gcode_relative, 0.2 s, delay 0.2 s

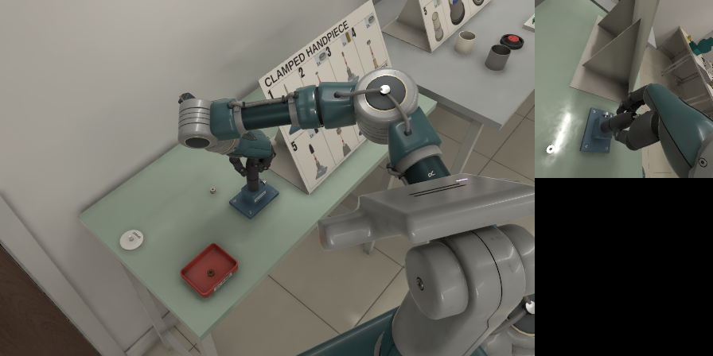R 582 -29 113, -1 0 -100, 10 -99 0, 20, tips 15 29 124, 24 64 125, 6 64 125, -10 43 56, -22 42 51. Base. Camera -31 193 864, 59 -25 -77, -42 -91 -3

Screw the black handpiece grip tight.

G91 G1 X0.9 Y0.5 Z0.2 A0.1 B-0.2 C-10.3 S5.2
